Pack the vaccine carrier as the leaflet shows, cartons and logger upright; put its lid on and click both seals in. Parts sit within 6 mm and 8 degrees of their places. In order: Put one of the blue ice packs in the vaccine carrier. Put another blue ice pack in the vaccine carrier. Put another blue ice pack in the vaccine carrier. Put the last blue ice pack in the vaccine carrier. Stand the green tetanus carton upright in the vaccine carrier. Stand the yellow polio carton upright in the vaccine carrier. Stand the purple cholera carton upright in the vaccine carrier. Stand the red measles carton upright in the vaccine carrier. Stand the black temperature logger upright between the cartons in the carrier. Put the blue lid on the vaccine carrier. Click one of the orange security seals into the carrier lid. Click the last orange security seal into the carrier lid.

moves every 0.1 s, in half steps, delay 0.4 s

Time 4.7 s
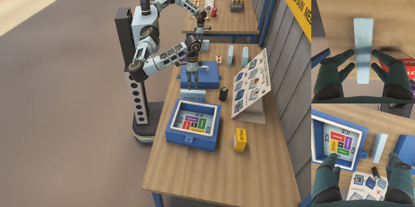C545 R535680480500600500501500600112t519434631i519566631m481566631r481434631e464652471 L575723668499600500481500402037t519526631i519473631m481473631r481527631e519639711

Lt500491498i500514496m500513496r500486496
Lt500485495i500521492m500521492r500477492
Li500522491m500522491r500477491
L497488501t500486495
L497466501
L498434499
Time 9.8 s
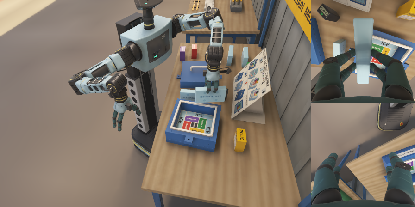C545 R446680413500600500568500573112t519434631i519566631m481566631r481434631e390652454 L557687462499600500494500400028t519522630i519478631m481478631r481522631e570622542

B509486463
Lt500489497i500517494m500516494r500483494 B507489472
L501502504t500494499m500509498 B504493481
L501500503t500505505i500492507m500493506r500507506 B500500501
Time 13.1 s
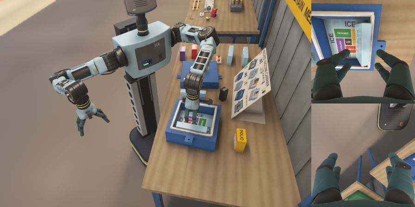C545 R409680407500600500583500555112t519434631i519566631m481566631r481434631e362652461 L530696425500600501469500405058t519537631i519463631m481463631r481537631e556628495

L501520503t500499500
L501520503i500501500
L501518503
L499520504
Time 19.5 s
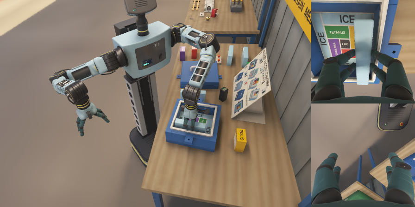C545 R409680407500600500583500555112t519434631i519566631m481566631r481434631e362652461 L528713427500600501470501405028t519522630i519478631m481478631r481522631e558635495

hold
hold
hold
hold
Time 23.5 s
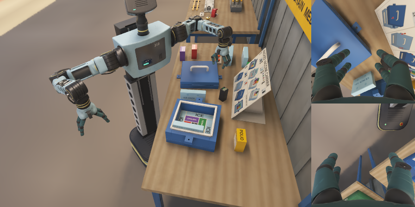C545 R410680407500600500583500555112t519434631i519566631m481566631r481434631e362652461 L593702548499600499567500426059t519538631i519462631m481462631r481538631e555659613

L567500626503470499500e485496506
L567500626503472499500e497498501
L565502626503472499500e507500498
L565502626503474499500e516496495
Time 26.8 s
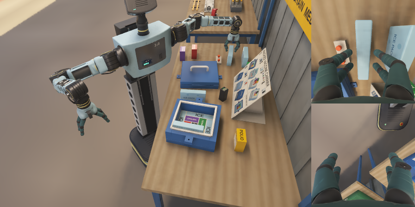C545 R410680407500600500583500555112t519434631i519566631m481566631r481434631e362652461 L630721617499600500595500470044t519530632i519470631m481469631r481531632e555657613

Lt500500499i500506500m500506500r500494500
Lt500496499i500504499m500504499r500495499
Lt500489497i500512496m500512496r500487496
Lt500483494i500520492m500520492r500478491
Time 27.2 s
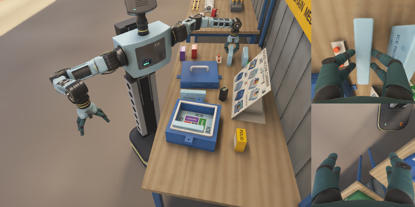C545 R410680407500600500583500555112t519434631i519566631m481566631r481434631e362652461 L630723617500600500595500470033t519524632i519475631m481475631r481525632e555657613

Lt500482494i500523491m500523491r500476490
Li500523491
L500486500t500484495m500523491
L500466500
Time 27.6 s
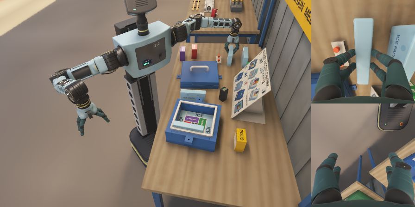C545 R410680407500600500583500555112t519434631i519566631m481566631r481434631e362652461 L630723617500600500595500470030t519523631i519477632m481477631r481523632e555657613

L499434497
L496402494e491480508
L489376482
L484370465
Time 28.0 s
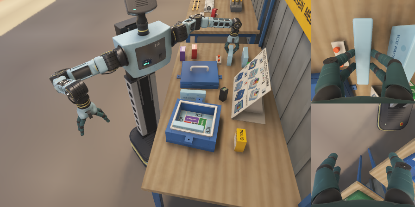C545 R410680407500600500583500555112t519434631i519566631m481566631r481434631e362652461 L630723617500600500595500470028t519521631i519477631m481478631r481522631e555657613

L475380443
L464400418500500500500e482472511
L456424399e479462512
L451446384e481462513
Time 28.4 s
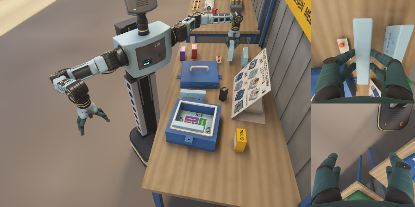C545 R410680408500600500583500555112t519434631i519566631m481566631r481434631e362652461 L630709616500600500595500470028t519521631i519477631m481478631r481522631e554653615

L448468375
L446482372
L445492369
L445496369e516502495
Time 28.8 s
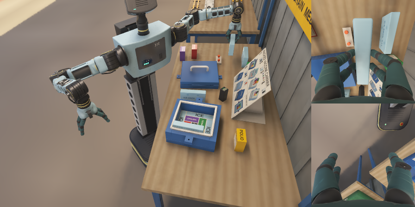C545 R410680408500600500583500555112t519434631i519566631m481566631r481434631e362652461 L625691604501600500595500470028t519521631i519477631m481478631r481522631e550648617

L445498369e527504488
L444498371e537504483
L444498371e546502477
L445496369e556500471
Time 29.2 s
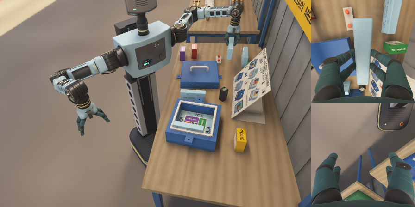C545 R410680407500600500583500555112t519434631i519566631m481566631r481434631e362652461 L616687583501600501595500470028t519521631i519477631m481478631r481522631e549644617

L445496369e566500461
L447496370
L446498372
L444498371
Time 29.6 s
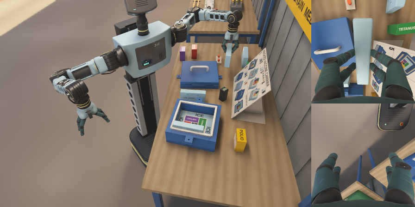C545 R410680407500600500583500555112t519434631i519566631m481566631r481434631e362652461 L607687561501600501595500470028t519521631i519477631m481478631r481522631e555644615

L444496371
L444496371
L445496369
L445496369498502499500
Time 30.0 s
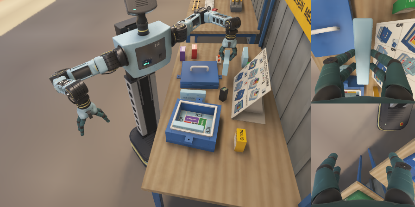C545 R410680407500600500583500555112t519434631i519566631m481566631r481434631e362652461 L598687538500600501595500470028t519521631i519477631m481478631r481522631e567644607

L444496371
Re501500498 L444496371e551496369
L444496371t500485495i500524490e539492367
L444496371
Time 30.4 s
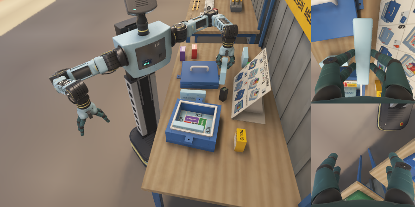C545 R410680407500600500583500555112t519434631i519566631m481566631r481434631e362652461 L589687516500600501595500470028t519521631i519477631m481478631r481522631e581643591

L444496371
L444496371
L444496371
L444496373
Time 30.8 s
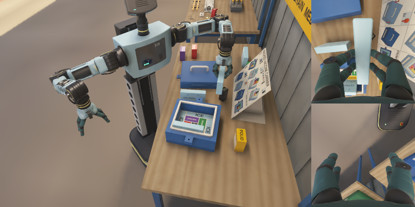C545 R410680407500600500583500555112t519434631i519566631m481566631r481434631e362652461 L580687494500600501595500469028t519521631i519477631m481478631r481522631e591643568

L444496373
L446496374
L448496375
L450496380
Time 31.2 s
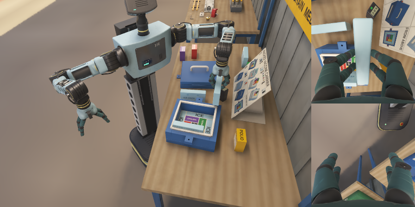C545 R410680407500600500583500555112t519434631i519566631m481566631r481434631e362652461 L571687471500600501595500469028t519522631i519477631m481478631r481522631e591642544

L455496396
L466496421
L479496451
hold
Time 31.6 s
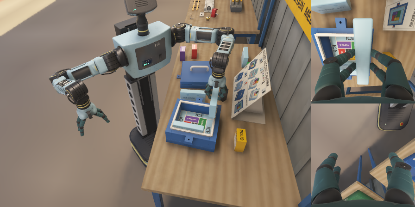C545 R410680407500600500583500555112t519434631i519566631m481566631r481434631e362652461 L562687449500600501595500469028t519522631i519477631m481478631r481522631e584642521

L497494495
hold
L499496502
hold
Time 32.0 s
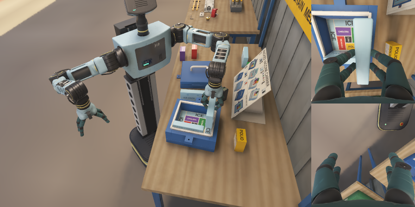C545 R409680407500600500583500555112t519434631i519566631m481566631r481434631e362652461 L555687434500600501595500469028t519522631i519477631m481478631r481522631e575641508

L499496502
hold
hold
hold
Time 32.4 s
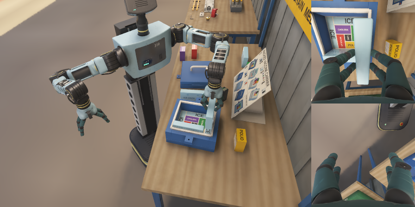C545 R410680407500600500583500555112t519434631i519566631m481566631r481434631e362652461 L555687433500600500595500469028t519522631i519477631m481478631r481522631e574641507

hold
hold
L500496506
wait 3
L501496504
hold
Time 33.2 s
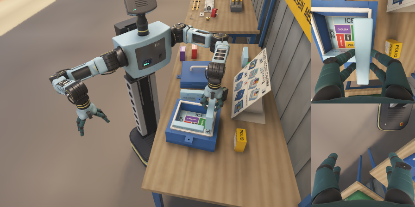C545 R410680407500600500583500555112t519434631i519566631m481566631r481434631e362652461 L555687433500600500595500469028t519522631i519477631m481478631r481522631e574641507

hold
L501502504499502502500
L503510505
L503518505
L501520504
L497518503m500524490
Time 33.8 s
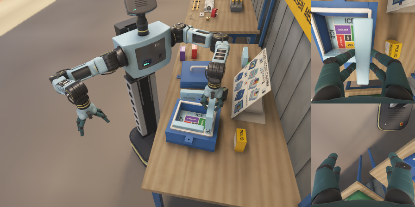C545 R410680407500600500583500555112t519434631i519566631m481566631r481434631e362652461 L555687433500600500595500469028t519522631i519477631m481478631r481522631e574641507

L494516504
L494516504
L496516505
L499516504
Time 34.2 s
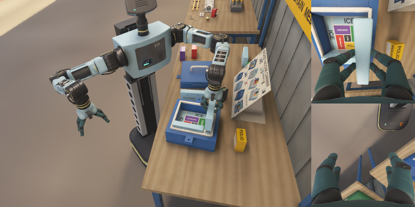C545 R410680407500600500583500555112t519434631i519566631m481566631r481434631e362652461 L555691433500600500595500469028t519522631i519477631m481478631r481522631e574642507

L501518504
L501526504
L501534504
L501546504
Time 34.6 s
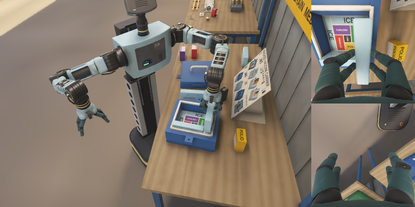C545 R410680407500600500583500555112t519434631i519566631m481566631r481434631e362652461 L554694433500600500595500469028t519522631i519477631m481478631r481522631e575644507

L501554503
L503560499
L503558497
L503544497
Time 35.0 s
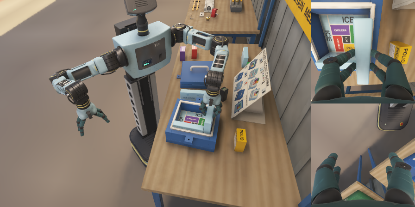C545 R410680407500600500583500555112t519434631i519566631m481566631r481434631e362652461 L554701433500600500595500469028t519522631i519477631m481478631r481522631e575647508

L502530501
L501516503
hold
L501502503
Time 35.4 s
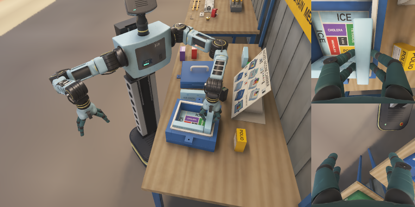C545 R410680407500600500583500555112t519434631i519566631m481566631r481434631e362652461 L555711433499600500595501469028t519522631i519477631m481478631r481522631e574651507

hold
hold
hold
hold
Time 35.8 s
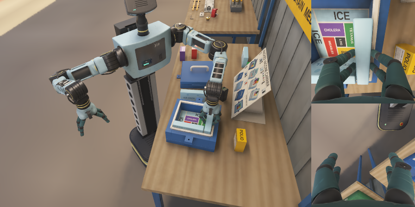C545 R410680407500600500583500555112t519434631i519566631m481566631r481434631e362652461 L555714432499600500595501468028t519522631i519477631m481478631r481522631e573653507

hold
Lt500493498i500513496m500513496r500488497
Lt500499500i500499500m500501500r500500499
L499496502t500502500i500498500m500498500r500502500
L501492504t500504500i500496500m500496500r500504500
L503480510t500511500i500491500m500490500r500510500e506486506
L511466523t500515500i500486500m500485500r500515500e518476517
L526462555t500512500i500489500m500489500r500512500e540478545
L543466586t500506500
L555476612
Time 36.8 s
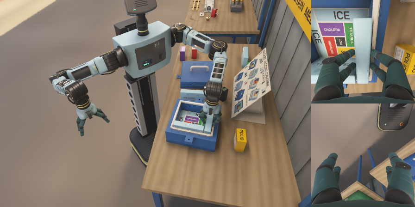C545 R410680407500600500583500555112t519434631i519566631m481566631r481434631e362652461 L555714432500600500595500469034t519524631i519474631m481475631r481524631e573653507

L561484624
L563492627502498501500
L562496629
L562498629
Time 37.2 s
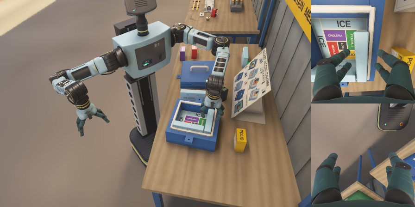C545 R409681407500600500583500555112t519434631i519566631m481566631r481434631e362652461 L558708440500600499595500469059t519538631i519463631m481463632r481537631e580649514

L562500629
L562500629
L562500629502498501500
L562500629
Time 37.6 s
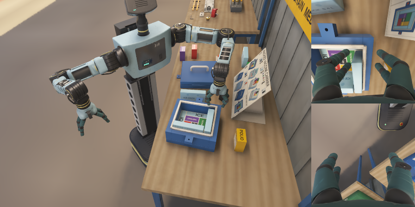C545 R410680407500600500583500555112t519434631i519566631m481566631r481434631e362652461 L569706460500600499595500469060t519538631i519462631m481462631r481538631e590648535

L562500629
L563500627
L563500627503498499500
L562500629
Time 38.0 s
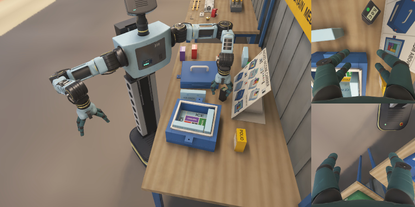C545 R410680407500600500583500555112t519434631i519566631m481566631r481434631e362652461 L580706482500600499595500470060t519538631i519462631m481462631r481538631e592648558

L562500629
L563500627502498501500
L563500627e438492583
L564500627502498501500e440496571
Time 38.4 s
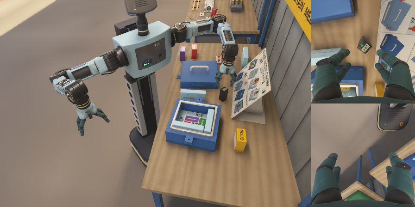C545 R410680407500600500583500555112t519434631i519566631m481566631r481434631e362652461 L591706503500600499596500471060t519538631i519462631m481462631r481538631e587646580

L565500626
L568500622501498498500
L571500621501498498500
L574500618e468500527
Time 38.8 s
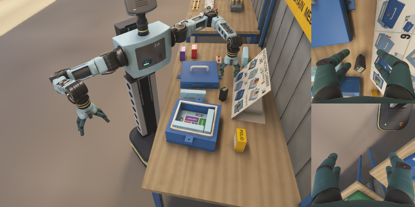C545 R410680407500600500583500555112t519434631i519566631m481566631r481434631e362652461 L602706525500600499596500472060t519538631i519462631m481462631r481538631e576644597

L577500617503498499500
L582500614
L585500611503498499500
L589498606
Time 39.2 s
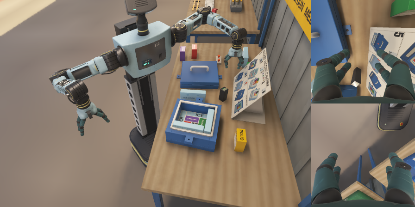C545 R410680407500600500583500555112t519434631i519566631m481566631r481434631e362652461 L616706549500600499596500473060t519538631i519462631m481462631r481538631e566643608

L592498603501498498500e530510479
L595498600
L593500593
L581500578
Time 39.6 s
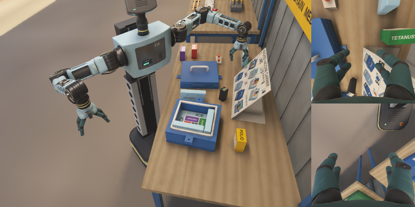C545 R410680407500600500583500555112t519434631i519566631m481566631r481434631e362652461 L628706566499600500596501473060t519538631i519462631m481462631r481538631e565643608

L565500558
L542498533
hold
L505498504
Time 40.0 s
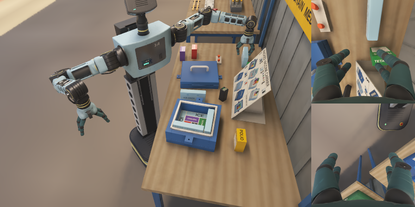C545 R410680407500600500583500555112t519434631i519566631m481566631r481434631e362652461 L644706584499600499597501474060t519538631i519462631m481462631r481538631e571644603

hold
hold
hold
hold
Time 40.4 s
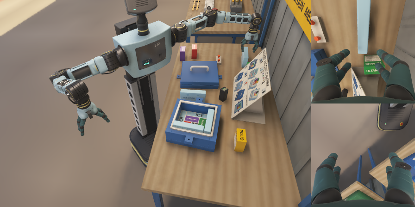C545 R410680407500600500583500555112t519434631i519566631m481566631r481434631e362652461 L653706591499600499597501474060t519538631i519462631m481462631r481538631e577644596

hold
L497498497
hold
L497498497
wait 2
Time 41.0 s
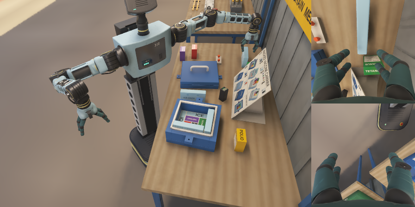C545 R410680407500600500583500555112t519434631i519566631m481566631r481434631e362652461 L653706591500600500597500474060t519538631i519462631m481462631r481538631e577644597

hold
B497503499
B487511497
B476520495
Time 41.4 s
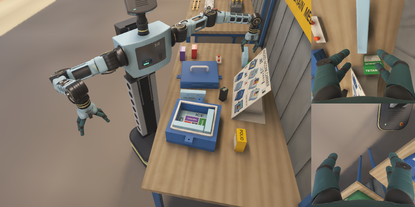C545 R410680407500600500583500555112t519434631i519566631m481566631r481434631e362652461 L653706591500600500597500474060t519538631i519462631m481462631r481538631e577644597

B468527494
B468528494
B474522495
B486511497
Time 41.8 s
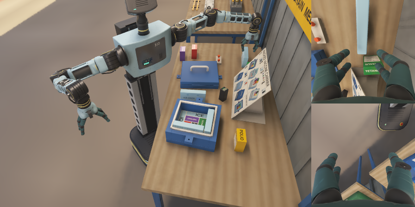C545 R409681410500600501584499555112t519434631i519566631m481566631r481434631e362652464 L653706592500600501596500474060t519538631i519462631m481462631r481538631e577644599

hold
hold
hold
hold
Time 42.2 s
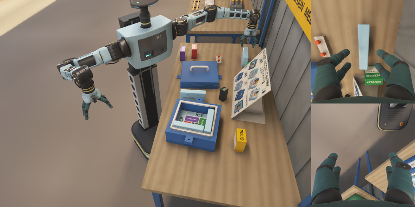C545 R410679432500600499585501553112t519434631i519566631m481566631r481434631e363652483 L657707610500600499596500472060t519538631i519462631m481462631r481538631e581644614

hold
hold
hold
hold
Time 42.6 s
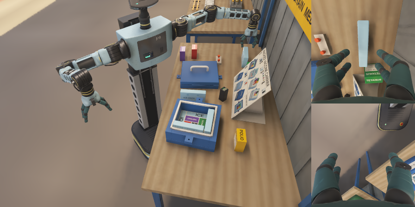C545 R409681428500600501585500553112t519434631i519566631m481566631r481434631e363652484 L656706606500600500596500472060t519538631i519462631m481462631r481538631e581644615

hold
hold
hold
L499504504
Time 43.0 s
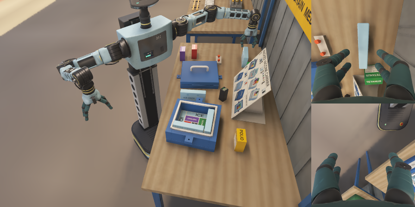C545 R410680430500600500585500553112t519434631i519566631m481566631r481434631e363652484 L657706607500600500596500472060t519538631i519462631m481462631r481538631e581644615

L497506503
L497506503
hold
hold
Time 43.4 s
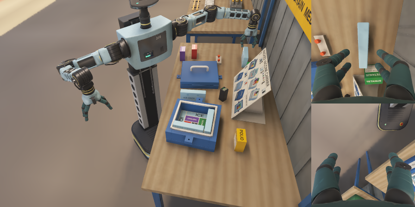C545 R409680429500600500585500553112t519434631i519566631m481566631r481434631e363652484 L656706607500600500596500472060t519538631i519462631m481462631r481538631e581644615

hold
hold
hold
hold
L498524499500498500500t500495500i500505500m500505500r500495500
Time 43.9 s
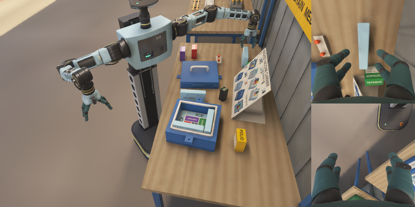C545 R409680429500600500585500553112t519434631i519566631m481566631r481434631e363652484 L656708608500600500596500472060t519538631i519462631m481462631r481538631e581644615

L498550499
L498568499t500495500r500495500
L500570500t500495500i500505500m500505500r500495500
L499556502t500495500i500505500m500505500r500495500
L499538502t500495500i500505500m500505500r500495500
L497518501501500498500t500495500i500506500m500506500r500495500
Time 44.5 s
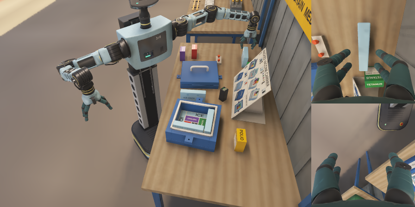C545 R409680429500600500585500553112t519434631i519566631m481566631r481434631e363652484 L656711608500600500596500473054t519535631i519465631m481465631r481535631e581645614

Lt500495500i500506500m500506500r500495500
Lt500495500i500506500m500506500r500495500
Lt500495500i500506500m500506500r500495500
Lt500499500i500506500m500506500r500495500
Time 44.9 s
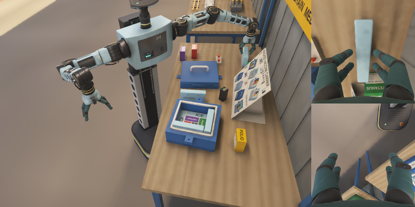C545 R410680429500600500585500553112t519434631i519566631m481566631r481434631e363652484 L656722608500600500596500473042t519528631i519470632m481470632r481529631e583646611

L497500501i500503500m500502500r500498500
Lt500493498i500509497m500509497r500491498
Lt500486496i500517494m500517494r500482494
Lt500482493i500523490m500524490r500475490
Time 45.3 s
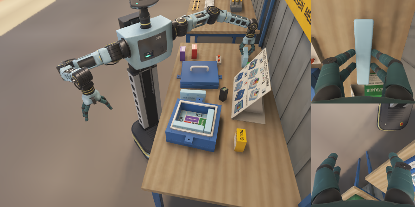C545 R409680429500600500585500553112t519434631i519566631m481566631r481434631e363652484 L656723607500600500596500473032t519524631i519476632m481476632r481525631e583646612

Lt500483494m500523491r500476491
L499486502r500477491
L497466501t500485495i500523491
L498434499
L495402496
